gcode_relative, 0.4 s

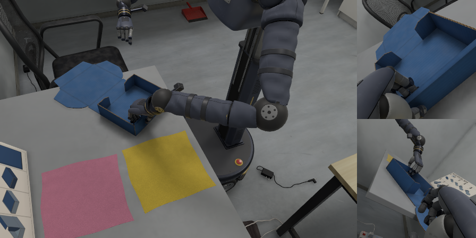R 400 -285 852, 11 51 -85, 18 84 52, 22, tips 17 21 107, 17 73 108, 6 44 74, -10 40 66, -21 39 60. L 464 164 836, 0 0 -100, -49 87 0, 4, tips 17 -38 124, 23 -57 125, 4 -56 124, -12 -55 121, -28 -55 109. Base. Camera 621 798 1633, -27 -58 -77, -93 36 6

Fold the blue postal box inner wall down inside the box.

T1 G91 G1 X-0.8 Y-5.2 Z-3.4 A0.4 B0.0 C-1.1 S21.4
T2 G91 G1 X8.5 Y9.8 Z0.1 A0.0 B-0.1 C-11.8 S0.0
